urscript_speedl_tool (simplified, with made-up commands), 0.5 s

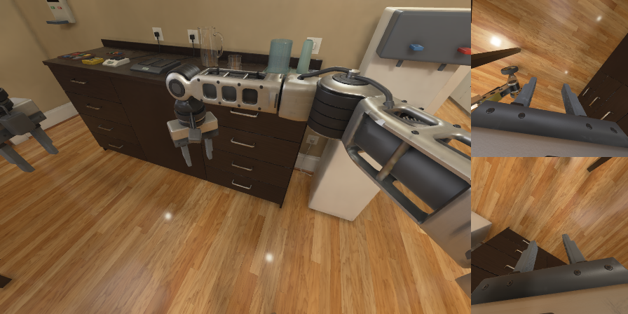R -103 343 375, 0 100 0, -88 0 -47, 50. L -456 282 308, 0 100 0, 16 0 99, 50. Base. Camera 444, 0 67 74, 100 0 0

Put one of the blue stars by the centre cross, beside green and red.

right: speedl(in_tool([0.000, 0.001, 0.000, 0.00, 0.00, 0.00]), a=5)
right: rq_move(138)
left: speedl(in_tool([0.000, 0.000, 0.000, 0.00, 0.00, 0.00]), a=5)
left: rq_move(138)
set_base([0.084, 0.003, 0.138])
